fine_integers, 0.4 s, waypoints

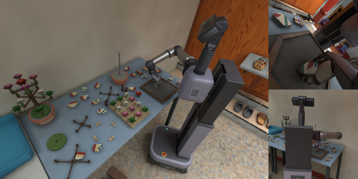R 294 -196 30, 2 0 -100, -91 41 -1, 30, tips 13 11 104, 12 70 105, 5 38 53, -9 36 47. Base. Camera 282 779 867, 15 -70 -69, -97 -26 5
29358,-19645,3027,-16979,26246,-106,3005,1261,1097,10445,1244,6957,10512,534,3768,5266,-855,3579,4664,0,0,0

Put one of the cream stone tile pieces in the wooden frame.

29359,-19636,2677,-16986,26242,-97,1502,1359,2570,10179,1369,5526,10349,535,3770,5257,-853,3582,4657,-14,22,0
